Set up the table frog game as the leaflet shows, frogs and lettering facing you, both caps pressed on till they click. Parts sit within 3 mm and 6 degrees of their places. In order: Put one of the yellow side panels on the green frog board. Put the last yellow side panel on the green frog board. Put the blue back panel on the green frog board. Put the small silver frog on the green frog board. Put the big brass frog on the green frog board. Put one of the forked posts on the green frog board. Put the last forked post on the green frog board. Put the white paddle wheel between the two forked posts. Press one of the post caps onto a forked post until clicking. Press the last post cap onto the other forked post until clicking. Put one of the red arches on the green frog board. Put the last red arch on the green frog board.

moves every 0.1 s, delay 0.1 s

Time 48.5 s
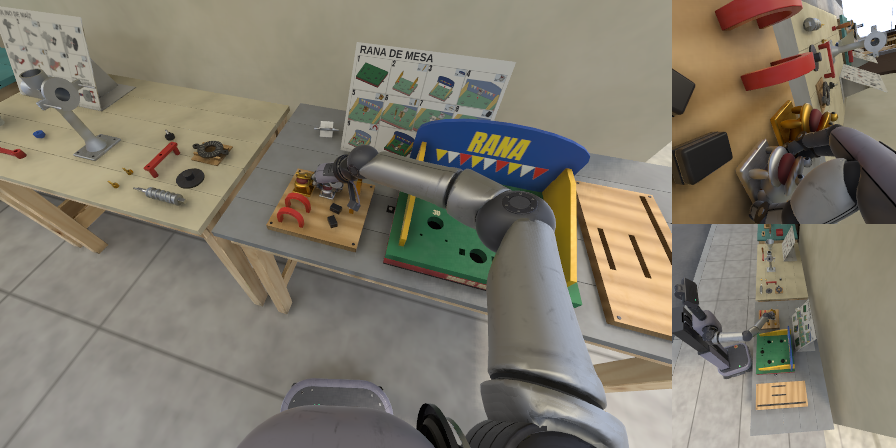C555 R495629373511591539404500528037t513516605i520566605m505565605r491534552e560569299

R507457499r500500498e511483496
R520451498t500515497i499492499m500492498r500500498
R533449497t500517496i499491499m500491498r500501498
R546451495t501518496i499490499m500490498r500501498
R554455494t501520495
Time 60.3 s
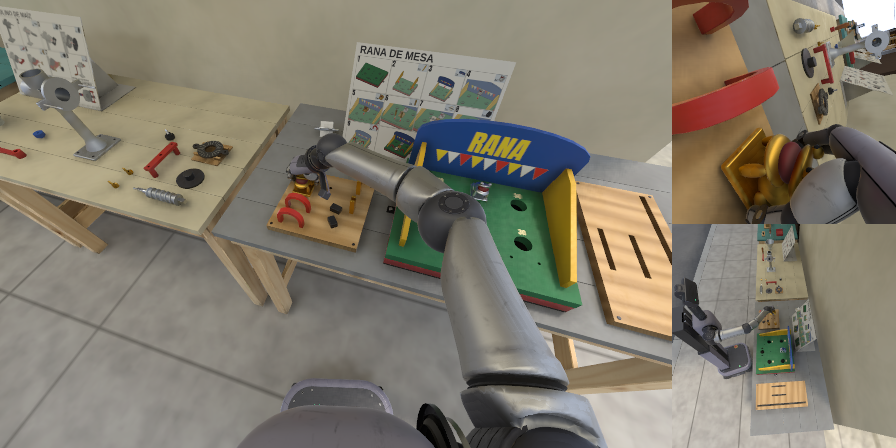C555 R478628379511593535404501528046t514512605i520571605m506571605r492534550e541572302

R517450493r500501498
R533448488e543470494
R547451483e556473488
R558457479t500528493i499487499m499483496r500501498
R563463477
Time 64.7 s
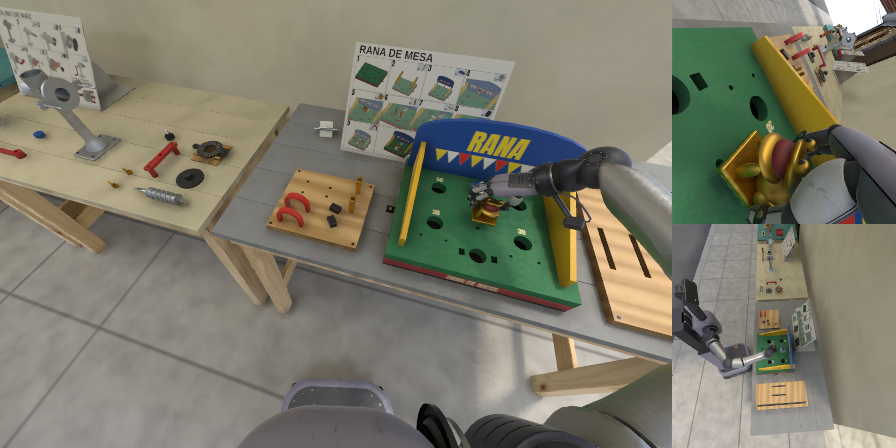C555 R587615344502598522405495530046t513512605i520569605m505572606r491536547e605566257

hold
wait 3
R499499499
R499501500
R499502500500499499500
R499502500
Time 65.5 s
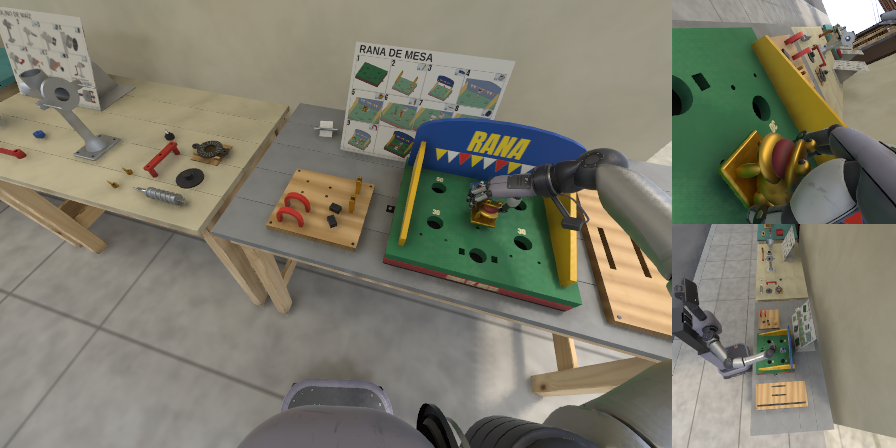C555 R587616344501598521405495531046t513512605i520569605m505572606r491536547e605567258

R499503499
R499504499
R499505499
R499505499
R499505499
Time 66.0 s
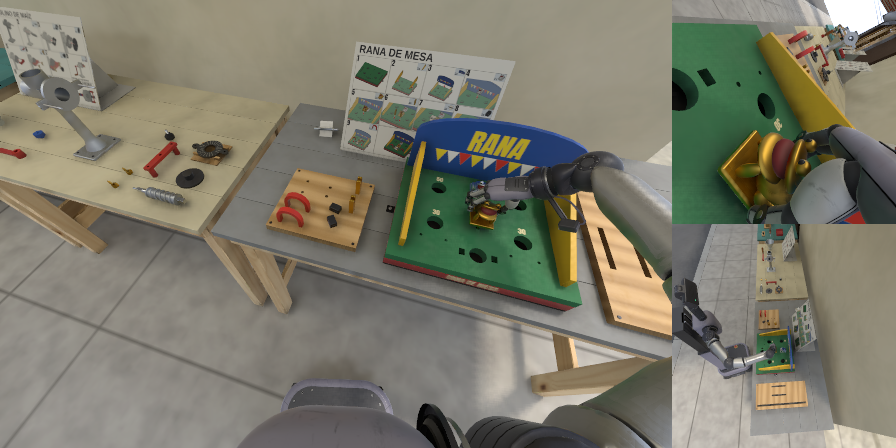C555 R587618344502598521405496530045t513512605i520569605m505572606r491536547e604567258

R499505499
R499505499
R499505499
R499505500
R499505500
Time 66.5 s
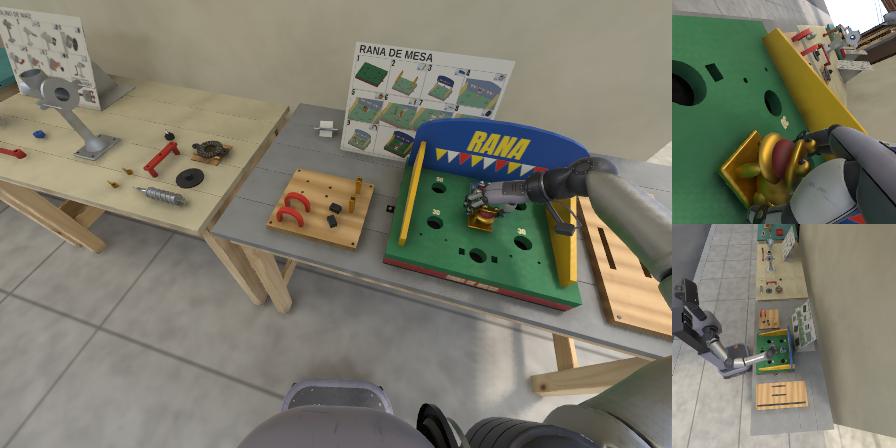C555 R587621344502598520405496530045t513512605i520569605m505572606r491536547e604568258

hold
hold
R499500499
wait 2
Rt501515498i500494500m499491499
Rt501500500i500499500m500499500
R499498500t500498500i500501500m500501500
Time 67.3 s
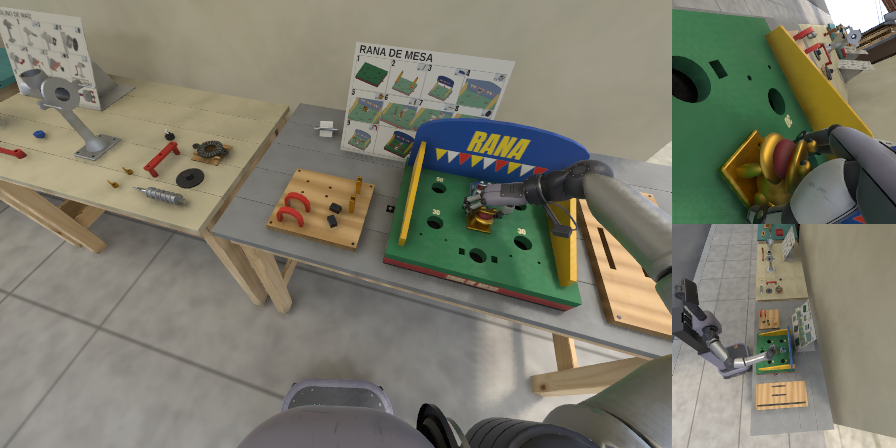C555 R587623344502598521405496530047t512511605i520570606m505572606r491536547e604568259

R499496499t500498500i500503500m500503500
R499486498t500497500i500504500m500504500
R499473497t500490500i500508500m500508500r500499502
R496457495i500506500m500505500r500499504
R491445494501500500500t500495500i500502500m500500499r500499504
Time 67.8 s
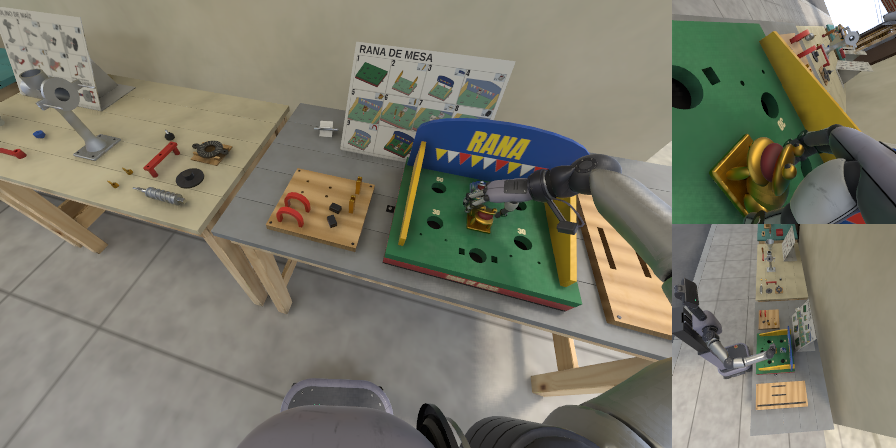C555 R587616344502598521405495530064t513502605i520578606m505580606r492536549e605566257

R480441495502500499500r500499505
R467444496503500499500t500501500r500499504
R453454499504499498500m500499500r500499504
R442467501505499497500e499495502
R435480503506500497500
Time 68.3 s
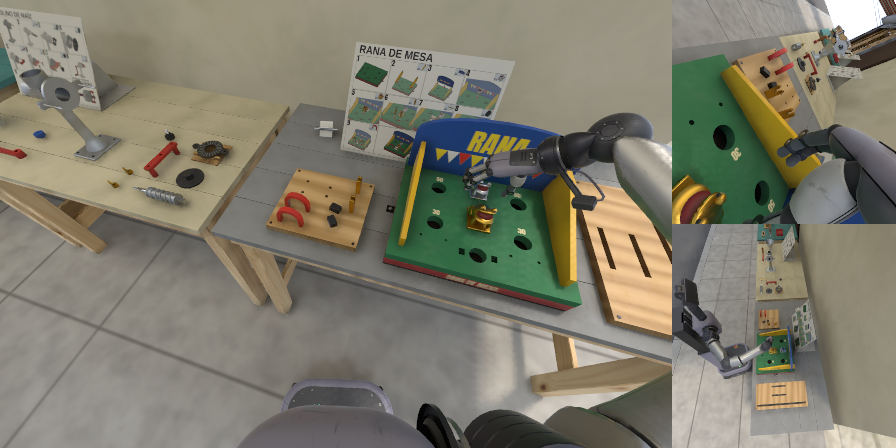C555 R574596343504597525404496529063t512501605i520577606m505577605r492534555e605562256

R431492505507500497500
R429501507507500498500
R429508507507499498500
R430514508507499497500
R431519508507499497500
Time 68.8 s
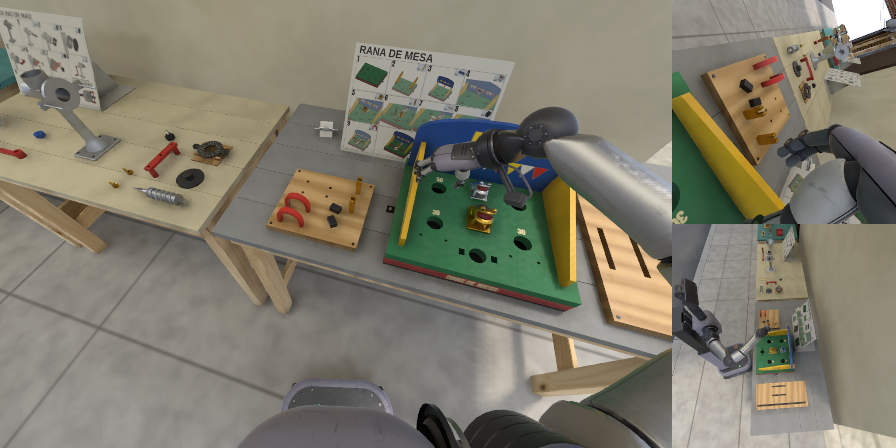C555 R547597346508594533404498529063t512501605i520577606m505577605r492534555e602560263

R432523508507500497500e481497533
R433526509506500497500e477498536
R435530509506500498500e473500538
R438532510506499498500e471504538
R445533509505499498500
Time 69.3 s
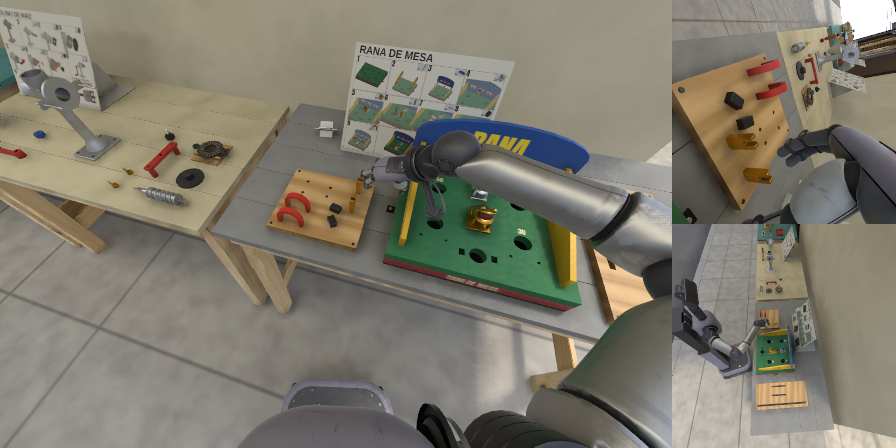C555 R522607350512591541404499529063t512501605i520577606m505577605r492534555e593559277

R454532508505499498500
R468528507
R479522505503500499500
R489514502
hold
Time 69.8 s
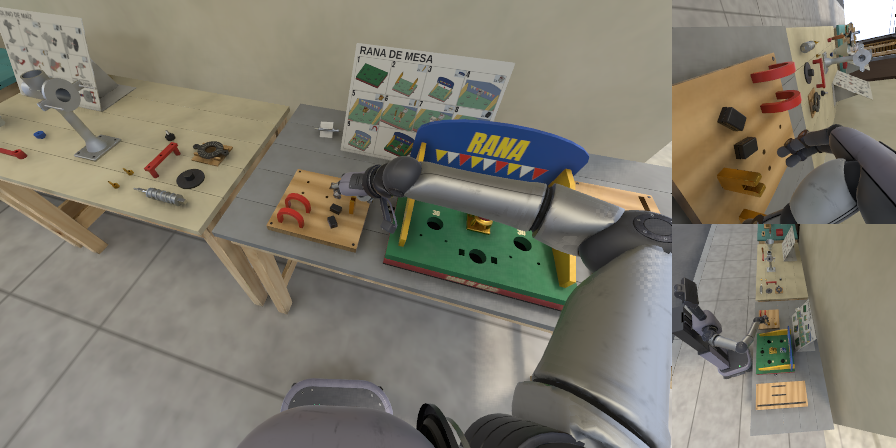C555 R509618353513588545404500528063t512501605i520577606m505577605r492534555e585562286

hold
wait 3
R499499500
R499501500t500507500i500493500m500492500
R499505501t500511500i500489500m500488500
R500509502t500511500i500490500m500488500
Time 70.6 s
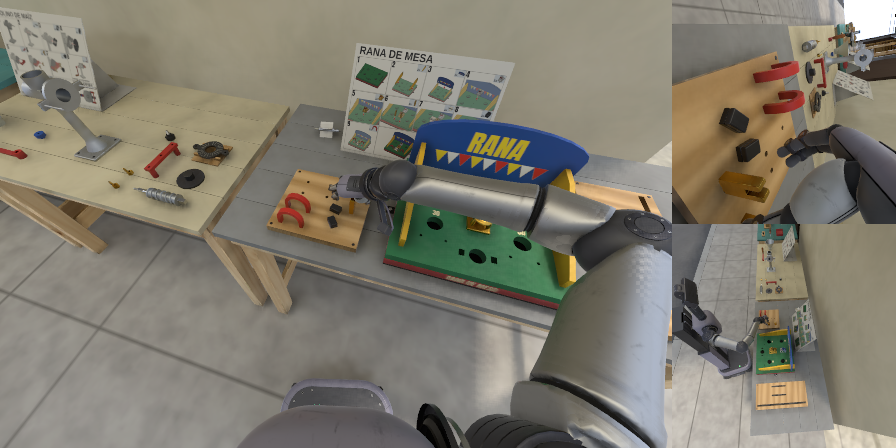C555 R509619353513588545404500528056t513505605i520573606m505573605r492534555e584563286

R500511502t500510500i500489500m500488500
R500511503t500510500i500495500m500495500
R500511503i500494500m500495500
R500511503t500503500i500496500
R500512502t500502499i500496499
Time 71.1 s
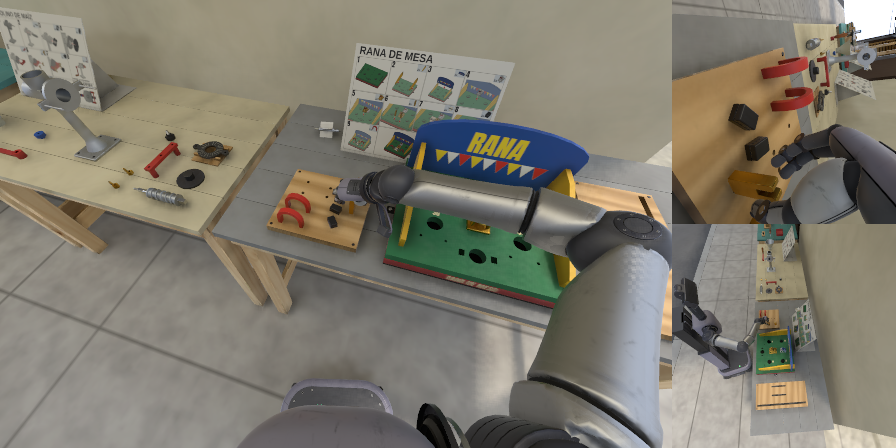C555 R509624354513588545404500528028t513519605i520561606m505560605r492534555e583565287

R500512502t501508498i500494499m500495499r500500498
R500511502t500501500i500499500m500499500r500499500
R500509502r500500501
Rr500500501
Ri500501500m500501500
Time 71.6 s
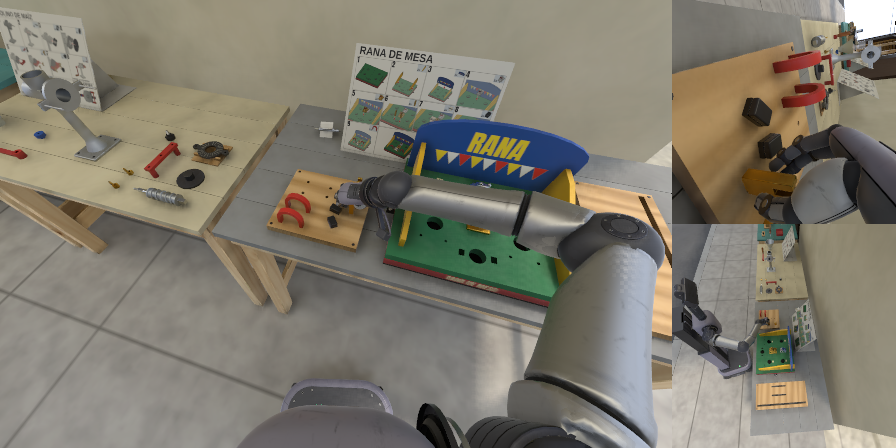C555 R510628355513588545404500528023t513521604i520557605m505557605r492534555e582567287

hold
hold
Rt500505500i500495500m500496500
Rt500506500m500495500
Ri500495500
Rt500505500i500494500m500495500
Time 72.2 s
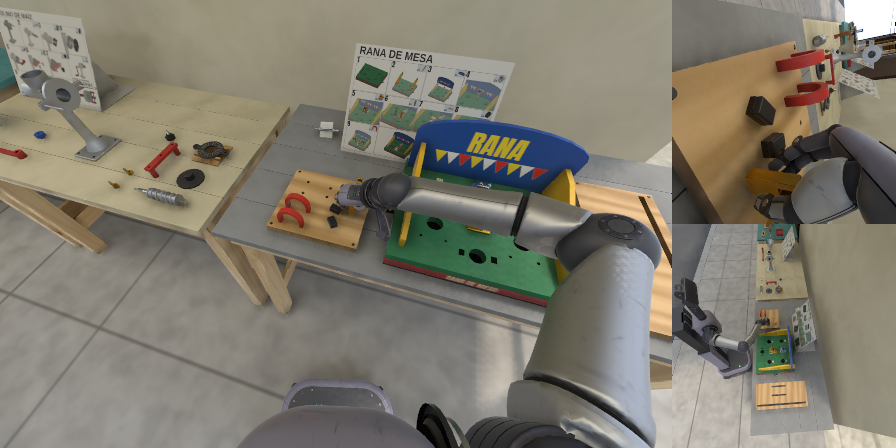C555 R509629355513588545404500528016t513525605i520554605m505554605r492534555e582567288

Rt500505500i500495500m500495500
Rt500505500i500494500m500495500
Rt500500499i500499500m500497500
Rt500506498i499497499m500498499
Rt501511496i499495498m500497498r500500498
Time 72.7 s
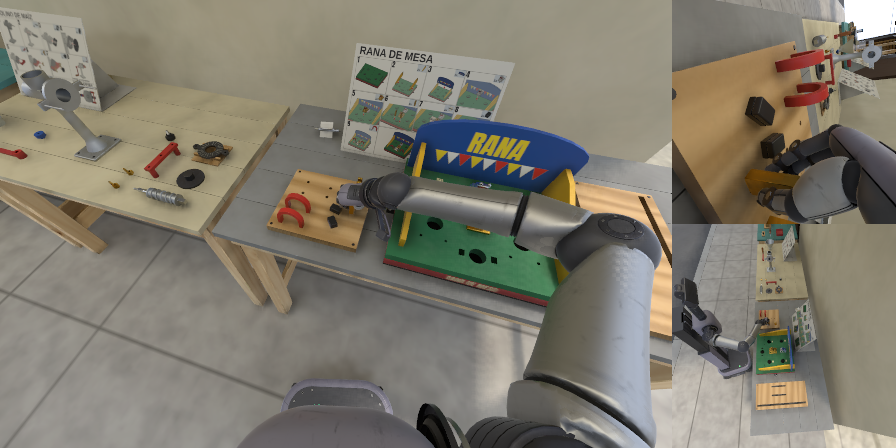C555 R509628355513588545404500528009t513527605i520550606m505550606r492534555e582567288

Rt501515495i499493497m500495497
Rr500500497
hold
R499498499i498493498r500500498
R499490499r500500498
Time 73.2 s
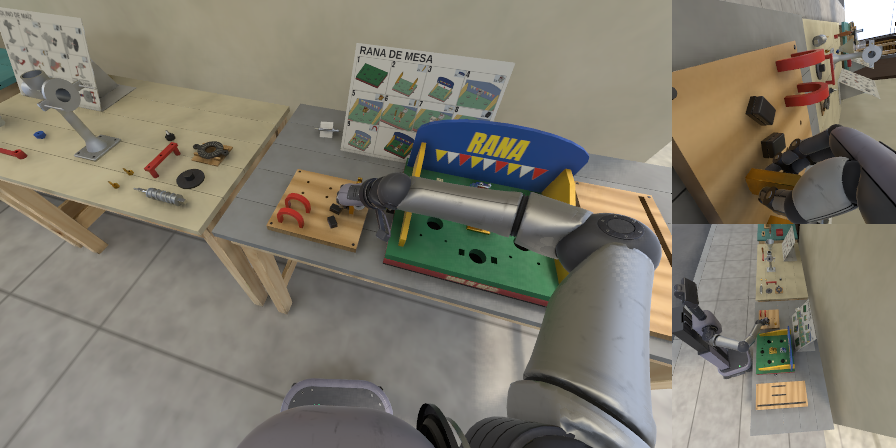C555 R509629355513588545404500528007t513529604i520549605m506549605r492534552e582567288

R499481499e502493498
R500469498r500500498e504488496
R503460497e507485493
R513452491r500501498e515481485
R524449485e523481476
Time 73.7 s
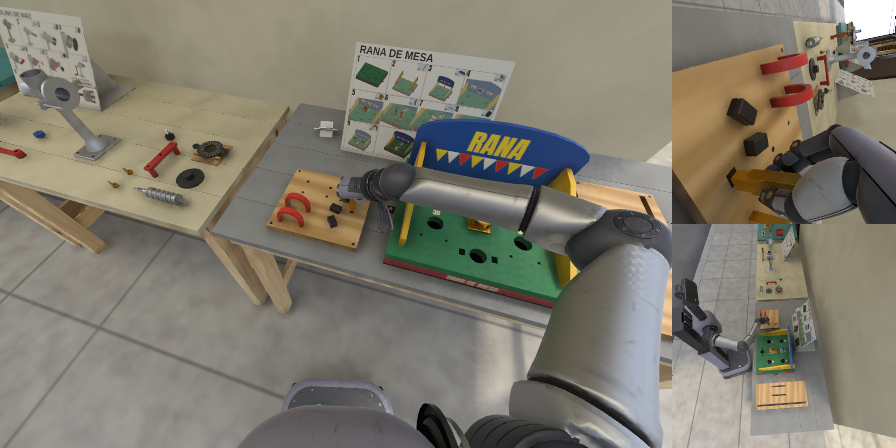C555 R510619355513588545404500528007t513529604i520549606m506550605r492534550e585562285

R536452477e531485466
R545459472t502513496m499494497r500501498
R551468468
R555476466
R557483465
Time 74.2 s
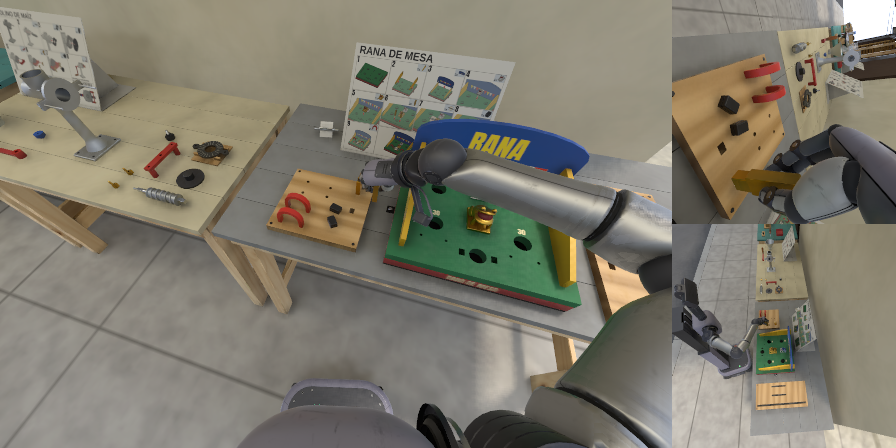C555 R526602346513588546404500528007t513529604i520549606m505549605r492536547e599558269

R558489464499500500500
R559495464
R560501464
R559508464
R558515465
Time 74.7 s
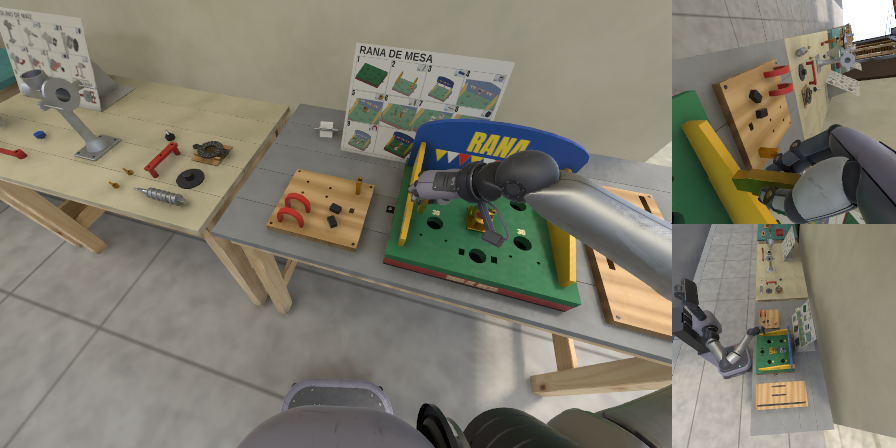C555 R550599332513588545404500528007t513529604i520549606m505549605r492536547e608564245

R553524467
R547532471
R534536479
R521533487
R509523494
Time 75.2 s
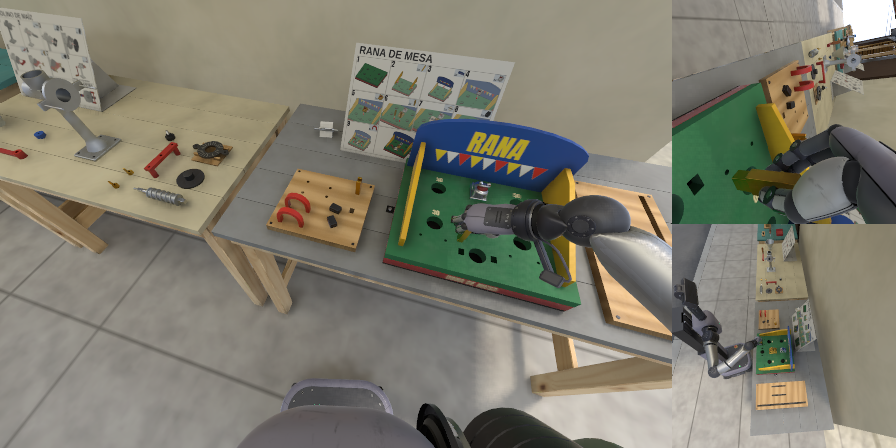C555 R569610321513588545404500528007t513529604i520549606m505549605r492536547e609571227

R503512498
hold
hold
hold
hold
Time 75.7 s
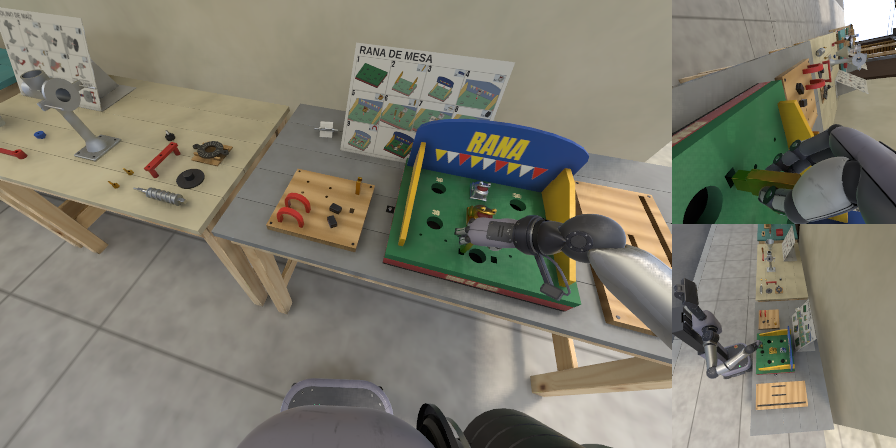C555 R571615320513588545404500528007t513529604i520549606m505549605r492536547e609572226

hold
Rt500512496i499492497m500495498r500501500
R499500500
hold
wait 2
R499499500500501500500
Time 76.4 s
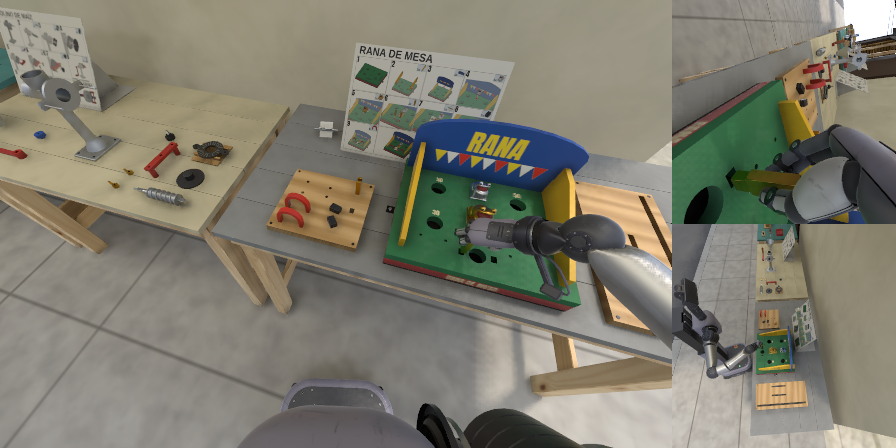C555 R571615320513588545404500528007t512529604i520549606m505550605r492537547e609572226

R499500500500501501500
R499500500500502502500
R499501500500502502500
R499502500500503502500
R499503500
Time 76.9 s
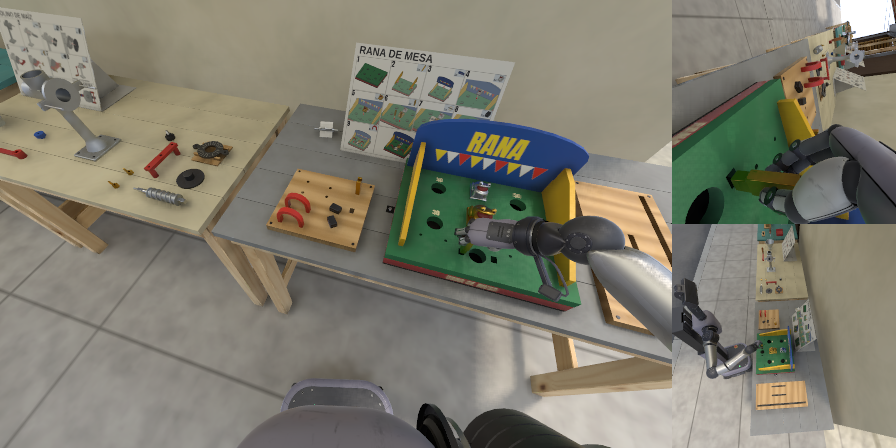C555 R571615321513589545405498531007t512529604i520549606m505550605r492537547e609572226

R499504500
R499505500t502513496
R499506500
R499506500
R499506500
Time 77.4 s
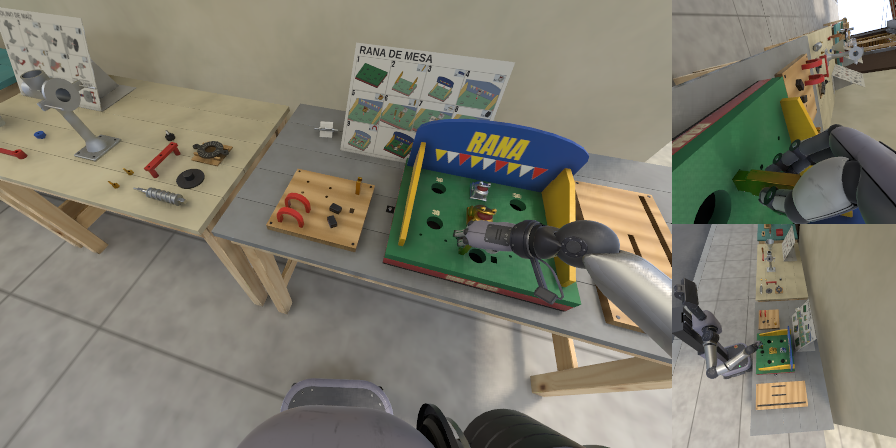C555 R570618321512589544405497532007t512529604i520549606m505550605r492537547e609572226

R499506500
R499506500
R499507499
R499506499
R500504500
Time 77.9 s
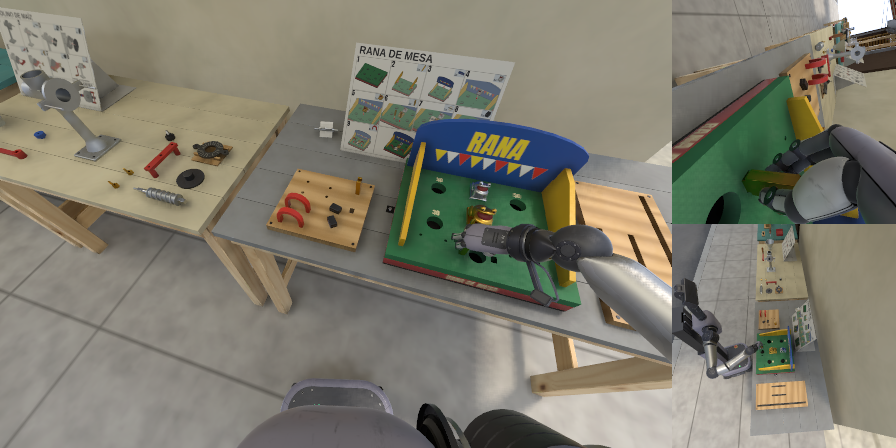C555 R570621320512589544405497532007t512529604i520549606m505550605r492537547e609572226

hold
hold
R499500500
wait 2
Rt501506498i499496499m500497499
R499499500t501500500i500500501m500499500
R499498500t500499500i500502500m500502500
R499496500t500498500i500503500m500503500
R499487498t500497500i500504500m500504500
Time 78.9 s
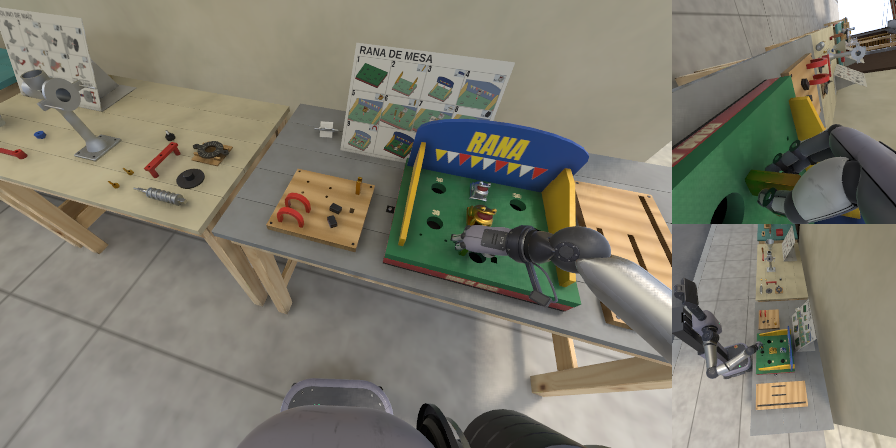C555 R571621320513589544405497532011t512527605i520551606m505552605r492537547e609572226

R497476496t500493500i500508500m500507500r500499502
R490467499i500506499m500505500r500499504
R481464506r500499504
R468469519500499500500m500501500r500499505
R457477531r500499504
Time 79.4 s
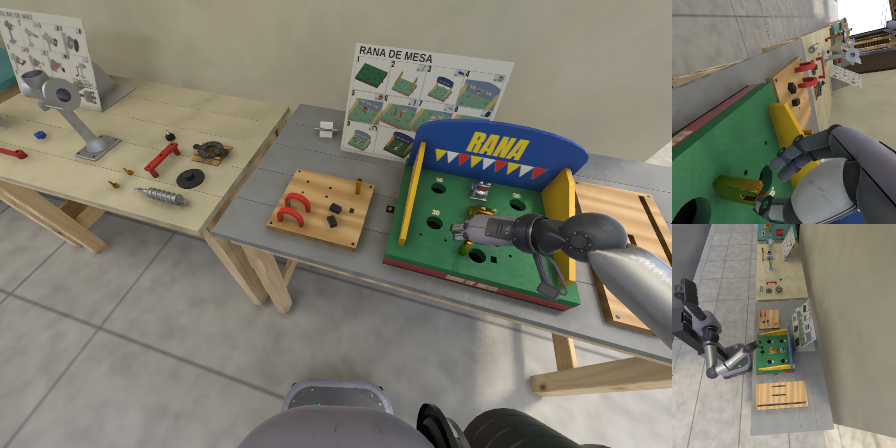C555 R566610322512589544405497532024t512521605i520558605m505558605r492535551e609571229

R450485540500499499500r500499504
R447492544
R446497546e486483569
R446501546501499499500
R446504547
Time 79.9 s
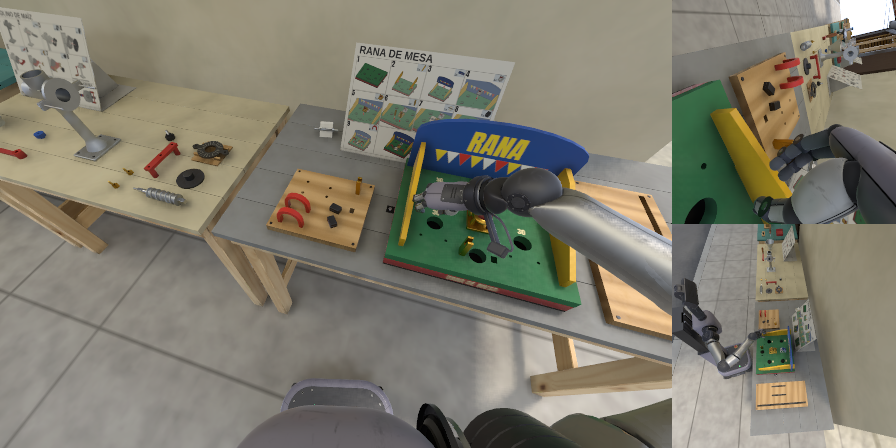C555 R546606338513589544405499531025t512520605i520558605m505558605r492534555e606563254

R447507547
R448510547500499499500
R449512547
R450516547500499499500
R452519547
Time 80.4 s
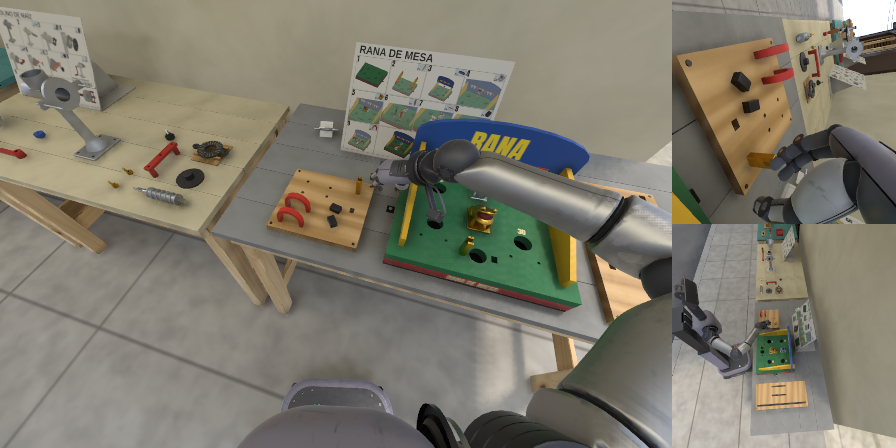C555 R526610357514589544404500530025t512520605i520558605m505558605r492534555e592559278

R459525542501499499500e457511541
R468529536e462518533
R481534526
R492536518
R499532511
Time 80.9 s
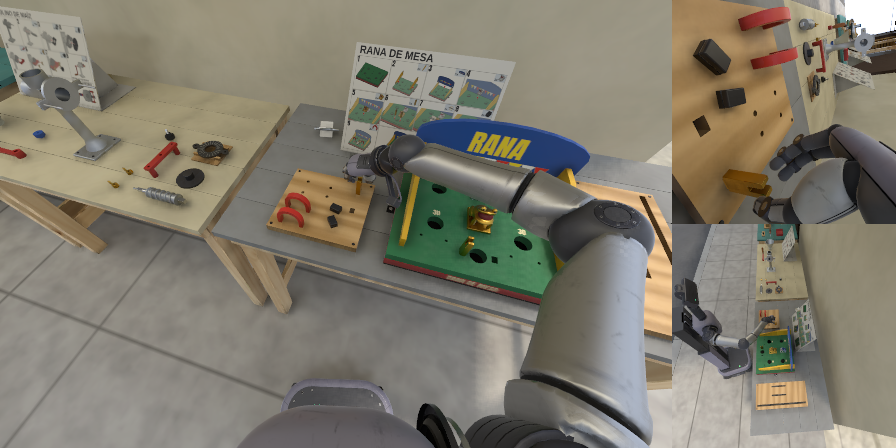C555 R514621370514589544404501529025t512520605i520558605m505558605r492534555e578565291

R501526507
R501516503
hold
hold
hold
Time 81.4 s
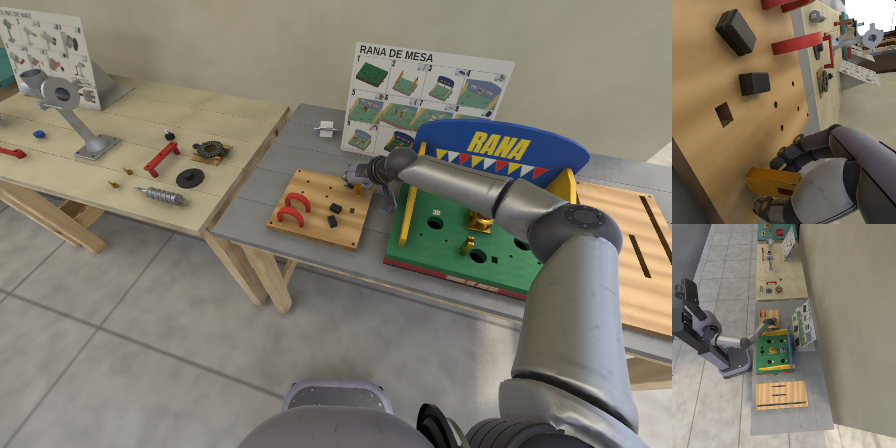C555 R515628372514588545404500529025t512520605i520558605m505558605r492534555e576568292

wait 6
Rt501506500i500496500m500495500
hold
Rt500506500i500496500m500495500
Rt500505500i500495500m500495500
Rt500505500m500495500
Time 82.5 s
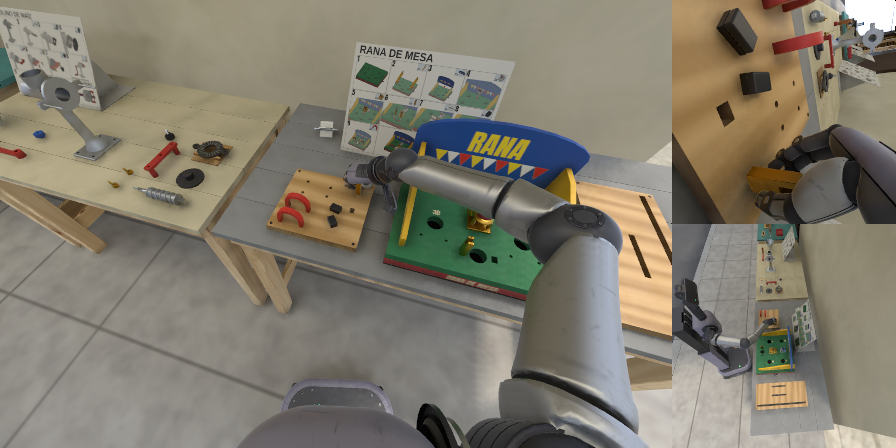C555 R515628372514588545404500529014t513526605i520554605m505553605r492534555e576568292

Rt500505500i500495500m500494500
Rt500501500i500495500m500499500
Rt500504499i500499500m500498499
R500500499t501510497i499498499m500496498r500500499
Rt501515495i499496498m499493497r500500497
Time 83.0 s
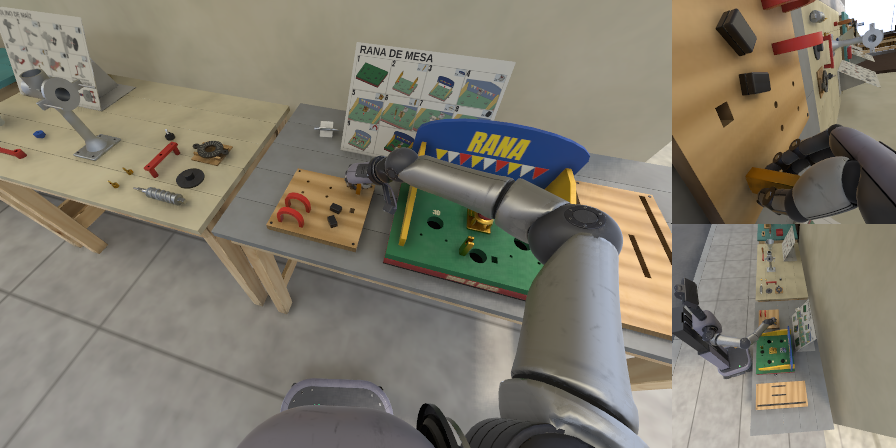C555 R515628372514588545404500529009t513528605i520550606m505550606r492534555e576568292

Ri499494498
Rt501514495i499493497m499491496
R499494499r500500498
R499485499r500500498
R500473498i499493498r500500498
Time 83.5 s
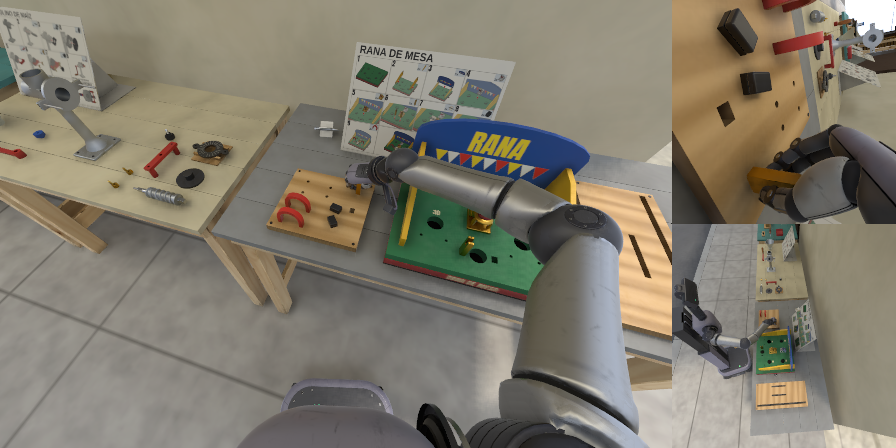C555 R515628372514588545404500529007t513530605i520550605m505550606r492534552e576567292

R501462497e507486495
R507452492r500500498
R517447484
R529447475
R538452467r500501498
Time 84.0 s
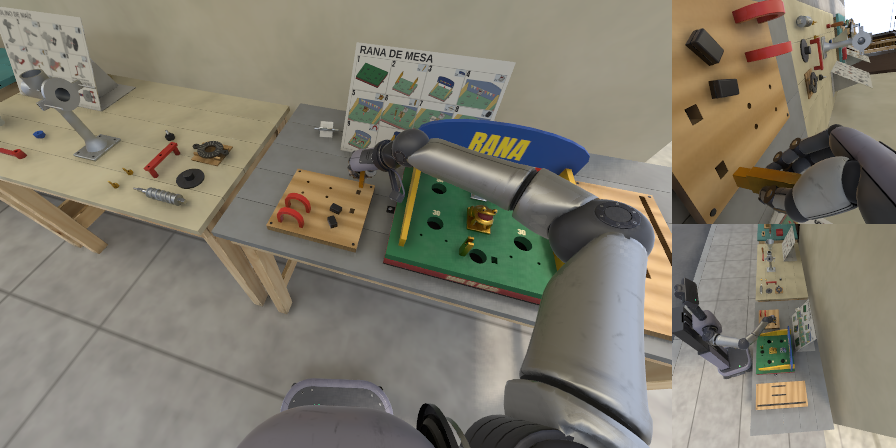C555 R518612370514588545404500529007t513530605i520550605m505549606r492534549e583560287

R544459462e541490458
R548465459e541496453
R551471457e539503450
R553476456e536506447
R554482455499500500500e533508443
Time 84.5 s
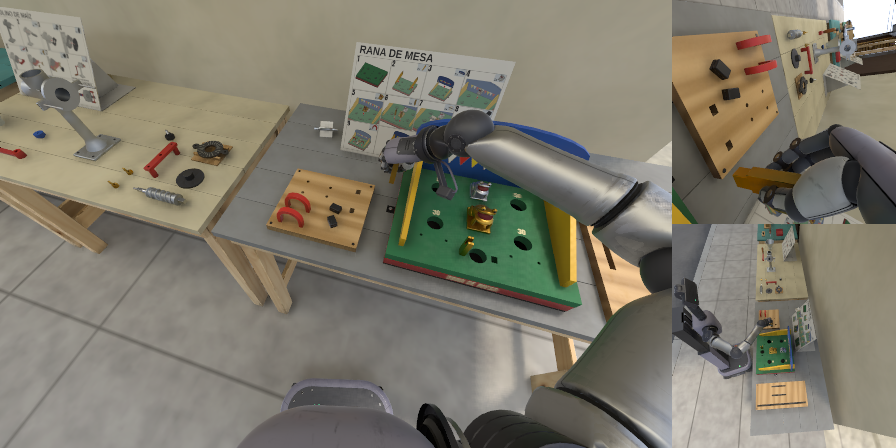C555 R537597355514588545404500529007t513530605i520550605m505549606r492535547e598558269

R555486454
R556491454
R556495453
R556501454
R555506454
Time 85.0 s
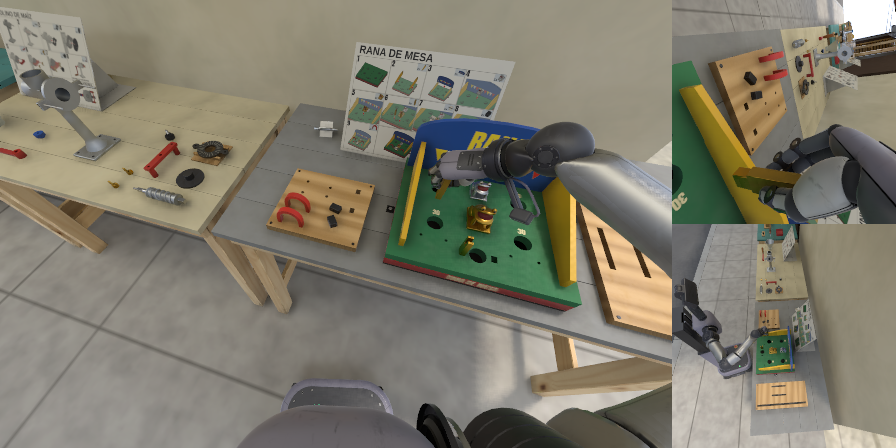C555 R559593338514588545404500529007t513530605i520550605m505549606r492535547e608563245

R554513455
R553521456
R548531460
R542542465
R531545473
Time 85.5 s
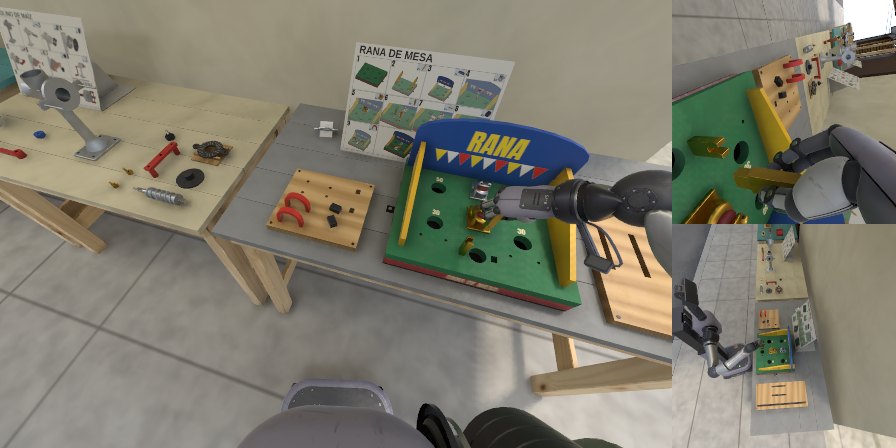C555 R580600321514588545404500529007t513530605i520550605m505549606r492535547e609572224

R520543483
R510533491499501499500
R504520496
hold
hold
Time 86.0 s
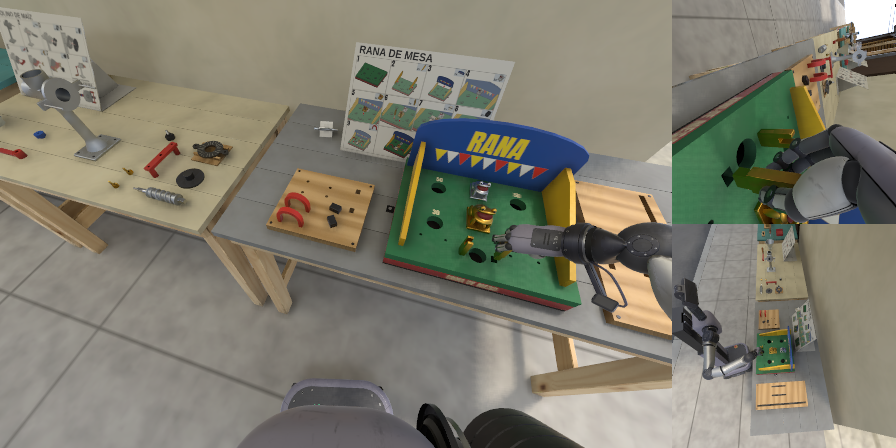C555 R587614315514589544404501529007t513530605i520550605m505549606r492535547e608574218

hold
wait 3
R499499501
R498499501
hold
hold
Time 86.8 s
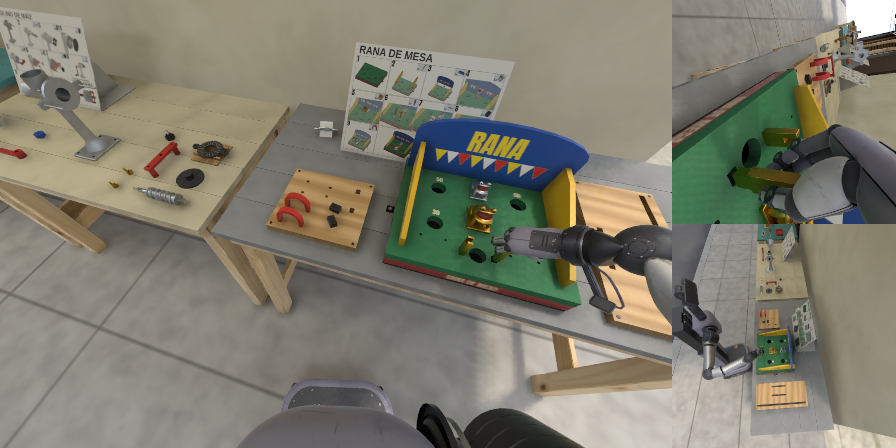C555 R587615315515589544404501530007t513530605i520550605m505549606r492535547e608574218

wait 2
R499500501500499500500
R499502501501497499500
R500504501501496499500
R500505501
R499506501
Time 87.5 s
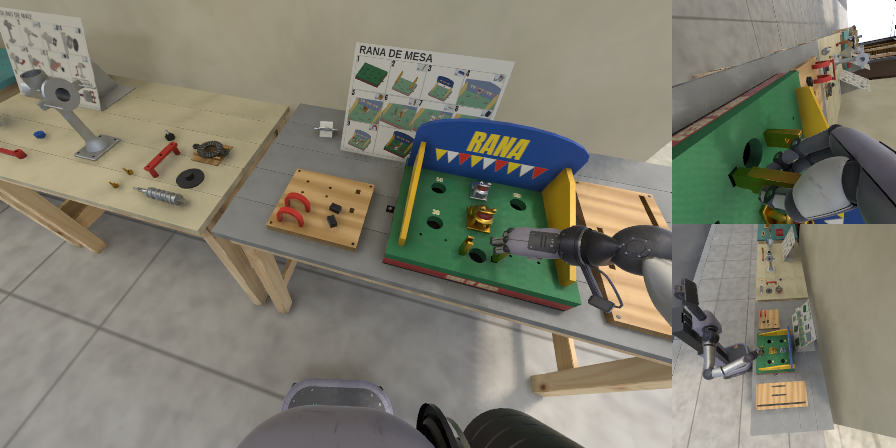C555 R587616316514588545404502527007t513530605i520550605m505549606r492535547e608574219

R499506500
R499506500
R499506500
R499506500
R499506500
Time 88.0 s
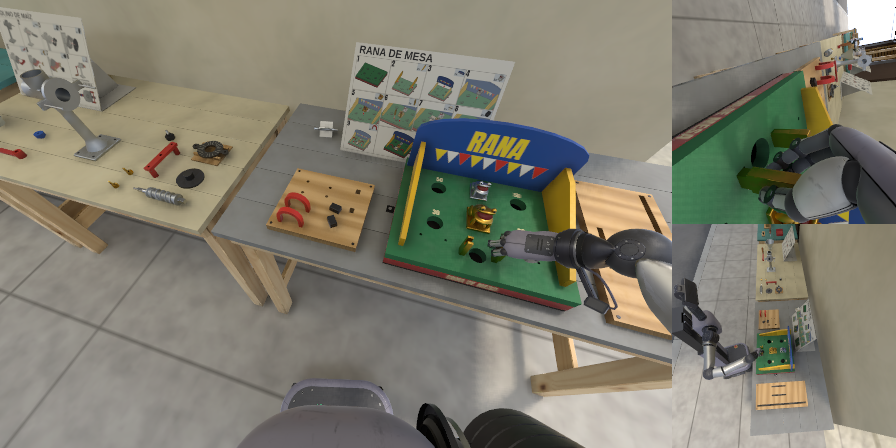C555 R587618316514588545403501526007t513530605i520550605m505549606r492535547e608574219

R499506500
R499506500
R499505500
hold
hold
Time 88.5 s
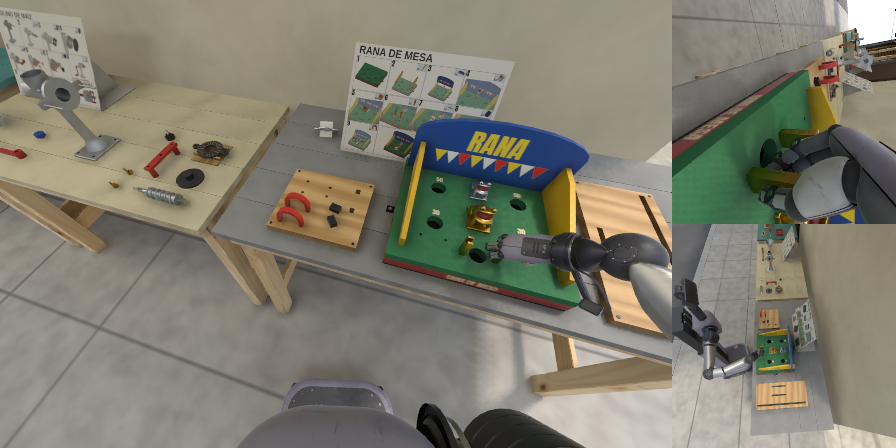C555 R588621316514588545403502526007t513530605i520550605m505549606r492535547e608574219

hold
Rt500507498i499496499m500496498r500501500
R499499500t501500500i500501500m500499500r500499500
R499498500t500499500i500502500m500502500r500499500
R499496500t500498500i500503500m500503500r500499500
R498487498t500497500i500504500m500504500r500501500
R497476496t500492500i500507500m500507500r500500502
R494463497500503500500t500490500i500508500m500509500r500499504
R491454500500507500500m500507499r500498505
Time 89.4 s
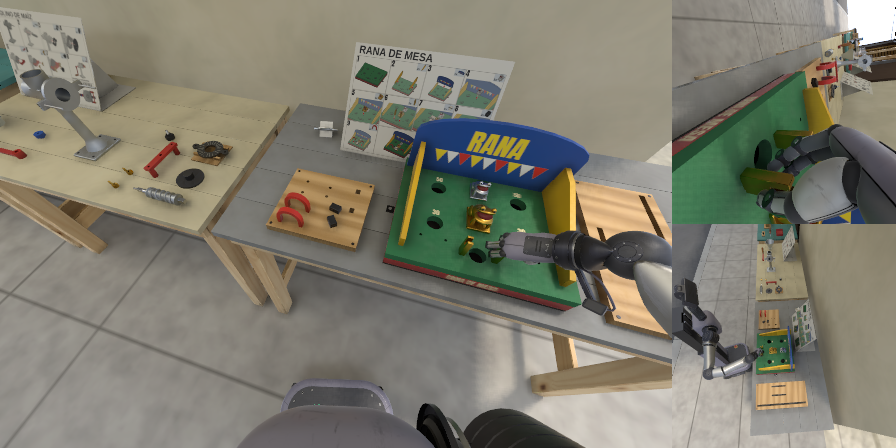C555 R587616315514588545404501526020t513523605i520557605m505556606r492535548e608574218

R487455510500513500500r500499505
R485460520500518500500r500500504
R483467529499521500500
R481472535500522501500
R480475539500523501500r500500501
